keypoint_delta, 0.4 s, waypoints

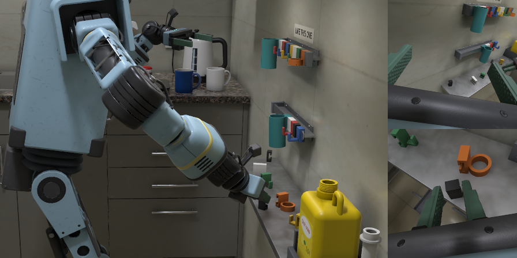R 181 534 1358, 54 58 61, 75 0 -66, 28. L 24 203 1989, 81 7 -59, -59 9 -80, 110. Base. Camera 572, 0 25 97, 100 -2 0

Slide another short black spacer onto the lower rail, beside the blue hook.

R501500501521501481479501518 L500500500 B500500500
